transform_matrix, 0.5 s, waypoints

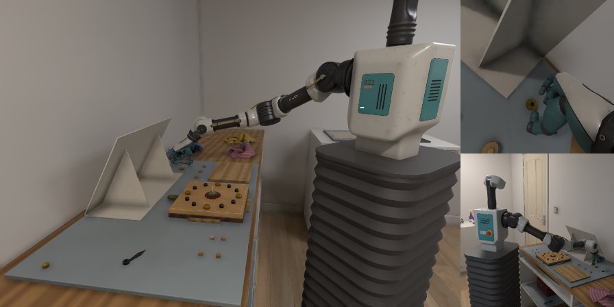R 380 -726 35, -1 1 -100, 87 -48 -1, 23, tips 16 21 107, 17 73 107, 6 43 74, -10 40 66, -21 39 60. Base. Camera 775 398 434, -49 -82 -28, -86 51 0
matrix: 0.484 0.875 -0.005 0.380 0.875 -0.484 0.008 -0.726 0.005 -0.009 -1.000 0.035; gripper: 0.023; thumb: 0.016 0.021 0.107; index: 0.017 0.073 0.107; middle: 0.006 0.043 0.074; ring: -0.010 0.040 0.066; little: -0.021 0.039 0.060
base: 0.000 0.000 0.000

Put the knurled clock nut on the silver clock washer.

matrix: 0.497 0.868 0.002 0.381 0.868 -0.497 -0.003 -0.728 -0.002 0.003 -1.000 0.026; thumb: 0.016 0.021 0.106; index: 0.016 0.073 0.108; ring: -0.010 0.040 0.065; little: -0.022 0.039 0.059
